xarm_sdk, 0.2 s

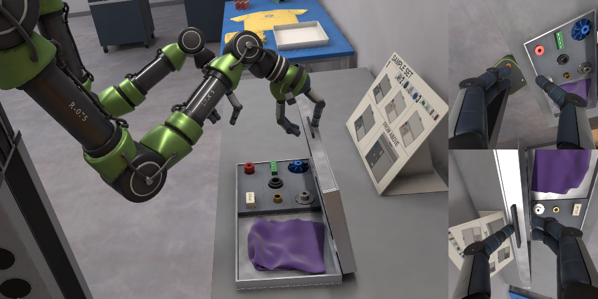R 602 -30 290, 27 -7 -96, -93 25 -28, 28, tips 0 -24 145, 12 22 147, -12 22 147. L 452 220 221, 0 0 -100, 71 -70 0, 40, tips 0 29 145, 12 -28 147, -12 -28 146. Base. Camera 276 -832 778, 13 84 -53, 97 -23 -12
right.set_servo_cartesian([601.9, -29.7, 289.7, -164.0, 0.0, -104.9])
right.set_gripper_position(191)
right.move_thumb(0.0, -23.5, 145.2)
right.move_index(11.5, 21.8, 146.5)
right.move_middle(-11.5, 21.9, 146.6)
left.set_servo_cartesian([452.4, 220.0, 220.8, -179.9, -0.1, 45.4])
left.set_gripper_position(271)
left.move_thumb(0.0, 29.3, 145.2)
left.move_index(11.5, -27.8, 146.7)
left.move_middle(-11.5, -28.2, 146.4)
base.move(0.0, 0.0, 0.0)

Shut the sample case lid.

right.set_servo_cartesian([544.6, -14.5, 271.6, -151.5, 0.0, -105.0])
right.set_gripper_position(240)
right.move_thumb(0.0, -27.9, 145.2)
right.move_index(11.5, 25.3, 146.5)
right.move_middle(-11.5, 25.4, 146.6)
left.set_servo_cartesian([452.2, 219.8, 220.9, -179.9, -0.1, 45.4])
left.set_gripper_position(272)
left.move_thumb(0.0, 29.3, 145.1)
left.move_index(11.5, -27.9, 146.6)
left.move_middle(-11.5, -28.3, 146.3)
